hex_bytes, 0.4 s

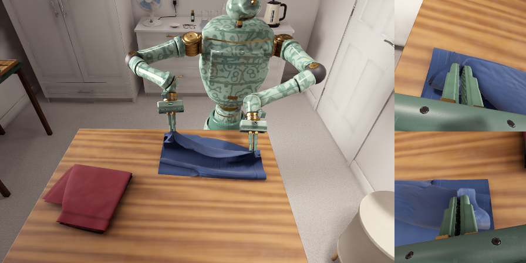R -107 701 855, 8 71 -70, -99 0 -12, 4. L 242 759 793, -5 63 -78, -100 -3 5, 6. Base. Camera 866, 0 64 77, 100 0 0

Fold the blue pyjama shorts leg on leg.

B5185D7E07E086F813F52997812842800800800EF8800800800
